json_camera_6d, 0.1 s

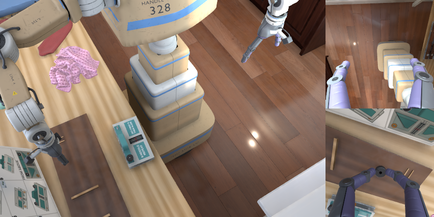R -360 172 1042, 1 51 86, -72 -59 36, 19, tips 0 -16 146, 0 19 146. L 349 -204 1048, 1 50 87, -87 44 -24, 126, tips 0 75 146, 0 -74 147. Base. Camera 1778, -1 -50 -86
{"right": {"position": [-0.360, 0.172, 1.042], "rotation": [-0.689, 0.630, -0.358, -0.725, -0.589, 0.358], "gripper": 0.019, "thumb": [0.000, -0.016, 0.146], "index": [0.000, 0.019, 0.146]}, "left": {"position": [0.349, -0.204, 1.048], "rotation": [0.499, 0.748, -0.438, -0.867, 0.436, -0.243], "gripper": 0.126, "thumb": [0.000, 0.075, 0.146], "index": [0.000, -0.074, 0.147]}, "base": [0.000, 0.000, 0.000]}

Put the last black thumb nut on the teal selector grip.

{"right": {"position": [-0.335, 0.146, 1.035], "rotation": [-0.426, 0.787, -0.446, -0.905, -0.362, 0.225], "gripper": 0.004, "thumb": [0.000, -0.007, 0.142], "index": [0.000, 0.003, 0.140]}, "left": {"position": [0.349, -0.204, 1.048], "rotation": [0.499, 0.748, -0.438, -0.867, 0.436, -0.243], "gripper": 0.126, "thumb": [0.000, 0.075, 0.146], "index": [0.000, -0.074, 0.147]}, "base": [0.000, 0.000, 0.000]}
